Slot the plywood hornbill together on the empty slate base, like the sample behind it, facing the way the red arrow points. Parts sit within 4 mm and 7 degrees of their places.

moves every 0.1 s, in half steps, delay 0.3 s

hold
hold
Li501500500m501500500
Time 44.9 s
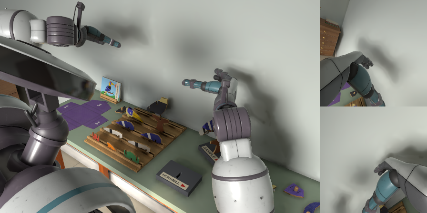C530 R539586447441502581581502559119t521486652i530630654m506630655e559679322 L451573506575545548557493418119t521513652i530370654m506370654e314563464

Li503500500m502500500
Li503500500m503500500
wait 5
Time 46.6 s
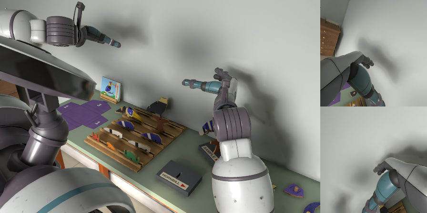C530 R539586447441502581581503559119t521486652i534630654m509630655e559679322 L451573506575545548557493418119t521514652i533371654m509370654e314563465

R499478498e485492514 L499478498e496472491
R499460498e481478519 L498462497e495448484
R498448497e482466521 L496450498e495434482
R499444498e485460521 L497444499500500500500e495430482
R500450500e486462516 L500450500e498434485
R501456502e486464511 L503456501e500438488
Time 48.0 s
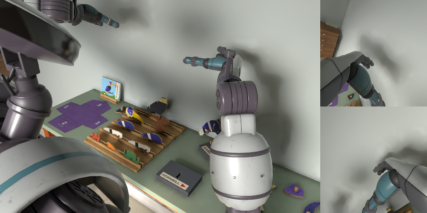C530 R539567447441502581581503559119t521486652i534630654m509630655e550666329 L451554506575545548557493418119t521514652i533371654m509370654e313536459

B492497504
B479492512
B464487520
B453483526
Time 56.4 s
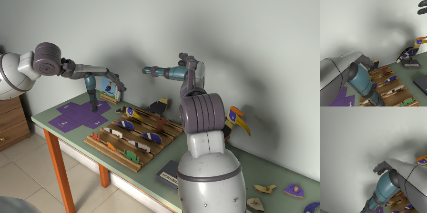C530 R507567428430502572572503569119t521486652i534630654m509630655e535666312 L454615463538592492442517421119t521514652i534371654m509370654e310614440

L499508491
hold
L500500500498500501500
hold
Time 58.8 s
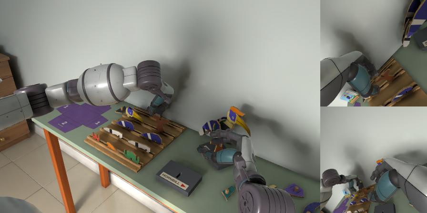C530 R541617395437532571570486570040t522527654i534587655m509589655e533669246 L502638483472593525440504420036t522472654i534416655m509415655e389614455

R504566502492500479500t500501500 L507514503t500492498i499503499m500502499
R487564520491500475500 L499508503500500500500t499504501i500496501m500497501
R474562531490502473500
R472556534491502475500
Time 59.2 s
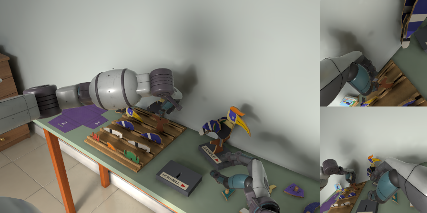C530 R549631389440540570569481570035t522530653i534585655m509586654e528668236 L509643486468590529440504420020t522463652i533423654m509421653e396614454

R476548530493502478500
R482534521495500484500
R489520512496500490500
R494510506
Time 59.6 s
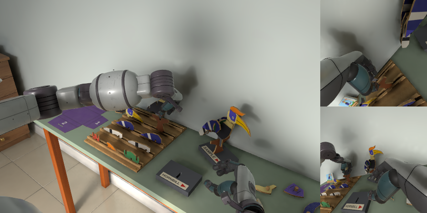C530 R545646394451556567565473571036t522530653i534586654m509587654e527670238 L509644487468590529439504421025t521465653i533419654m509419654e396615454

hold
hold
hold
hold
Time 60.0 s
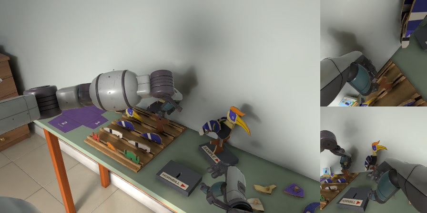C530 R543652397455561565563469572036t522530653i534586654m509587654e526672240 L509644487469590529439504421026t521465653i533419654m509419654e396615454

L499502498
L498506497
L495514496
L492522495
L492528498
L491530501499500498500
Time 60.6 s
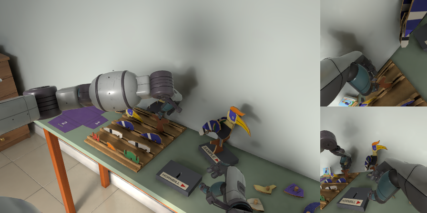C530 R542652397455561565563469572036t522530653i534586654m509587654e526672240 L509645486469590529439504421026t521465653i533419654m509419654e396615454

L492532503
L493530504
L494526506
L493520504
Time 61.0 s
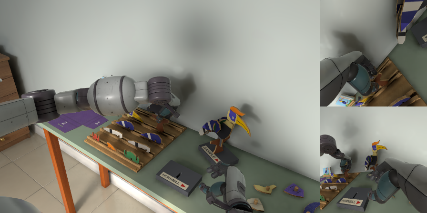C530 R542652397455561565563469572036t522530653i534586654m509587654e526672240 L507650486469591529440504420026t521465653i533419654m509419654e393618453

L497512502
L498506501e497496502
hold
hold
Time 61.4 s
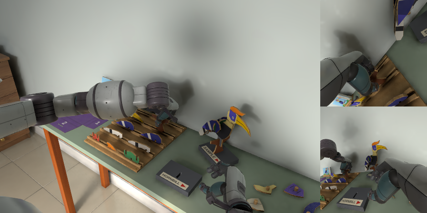C530 R542652397455561565563469572036t522530653i534586654m509587654e526672240 L505656487469591528440504420026t521465653i533419654m509419654e392621453

hold
Lt500498500i500501500m500501500
Lt500495500i500504500m500505500
hold
Lt500496500i500505500m500505500
Lt500497500i500505500m500505500
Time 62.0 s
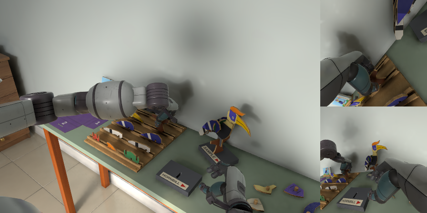C530 R542652397455561565563469572036t522530653i534586654m509587654e526672240 L505657487469591529440505420026t521465653i533419654m509419654e391621453

Lt500497500i500505500m500505500
Lt500497500i500505500m500505500
Lt500496500i500505500m500505500
Li500505500m500505500
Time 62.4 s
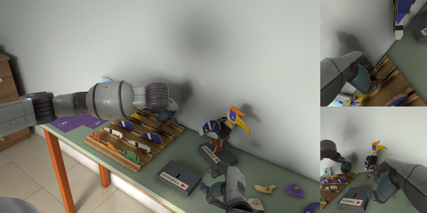C530 R542652397455561565563469572036t522530653i534586654m509587654e526672240 L505657487469591529440505420013t521459653i533426655m509426654e391621453

Lt500496500i500505500m500505500
Lt500499500i500501500m500500499
Lt501492497i499503498m500502498
Lt501485495i499506497m499506497
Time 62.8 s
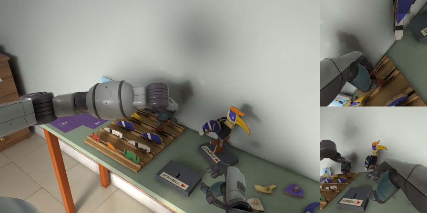C530 R542652397455561565563469572036t522530653i534586654m509587654e526672240 L505657487469591529440505420004t522456653i533431655m509432655e391621453

Lt502481493i498509496m499509496
hold
L500498500m500509496
L500492500500502500500
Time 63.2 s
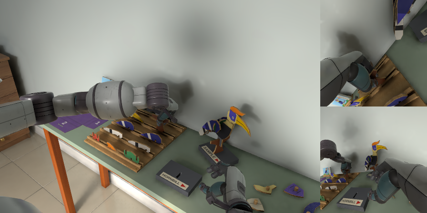C530 R542652397455561565563469572036t522530653i534586654m509587654e526672240 L505657487469591529440505420001t522454653i534432654m509432654e391621453

L500482500
L500472500
L500460500
L502448499
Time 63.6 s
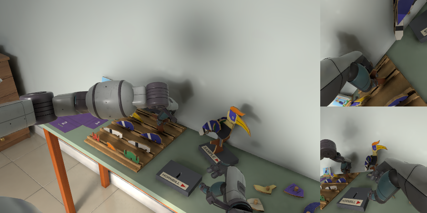C530 R542652397455561565563469572036t522530653i534586654m509587654e526672240 L505656487469591529439505421001t522454652i533432654m510433654e391620453

L500444500
L500450500e507472507
L500464500
L500476500
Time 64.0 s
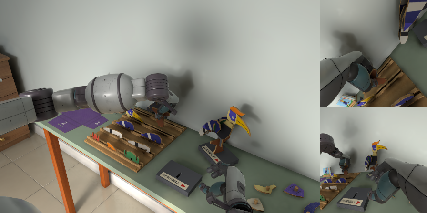C530 R542652397455561565563469572036t522530653i534586654m509587654e526672240 L506646487470591529439505421001t522454652i533432654m510433654e392617454

hold
L500498500
hold
hold
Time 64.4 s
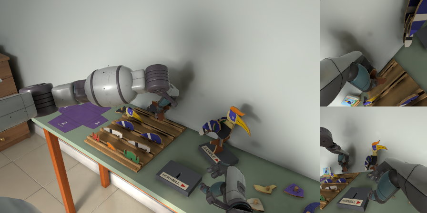C530 R542652397455561565563469572036t522530653i534586654m509587654e526672240 L505640487470591529439505421001t522454652i533432654m510433654e392613455

hold
L500498493500504500500
L500498481500510500500
L498496463500518500500
L498494449500526500500
L498492437500532500500
L496490431500536500500e461498506
